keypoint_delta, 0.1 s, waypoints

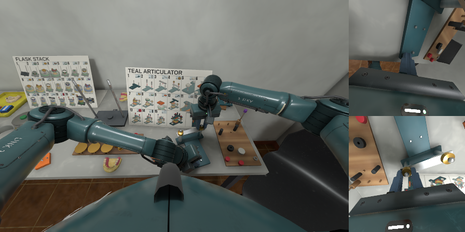R 122 448 361, 0 100 0, -99 0 -17, 23. L 87 504 214, 56 81 18, 77 -59 25, 0. Base. Head -2 47. Camera 533, 0 73 69, 100 0 0

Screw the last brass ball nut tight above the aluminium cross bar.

R501505499471500483525500521 L501503501502498500495503497 B501500500
